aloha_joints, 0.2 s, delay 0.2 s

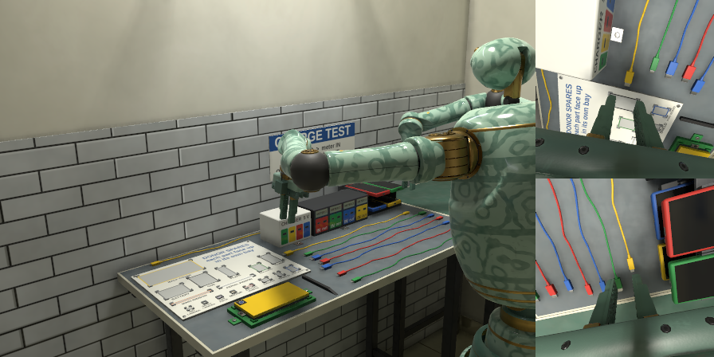R joints 114 22 -112 89 -103 88 -61, 537 -99 110, 0 0 -100, 99 13 0, 22. L joints 93 75 -83 106 -134 109 -86, 473 432 117, 7 9 -99, -99 -13 -8, 26. Torso joints 259. Base. Camera -724 1153 604, 85 -47 -26, -49 -87 -3
[1.621, 1.313, -1.444, 1.854, -2.331, 1.894, -1.504, 0.24, 1.984, 0.385, -1.946, 1.548, -1.798, 1.531, -1.057, 0.20, 0.259, 0.000, 0.000, 0.000]

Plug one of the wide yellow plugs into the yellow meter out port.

[1.621, 1.313, -1.444, 1.853, -2.330, 1.894, -1.505, 0.24, 1.984, 0.385, -1.946, 1.549, -1.799, 1.531, -1.056, 0.20, 0.259, 0.004, -0.006, 0.005]
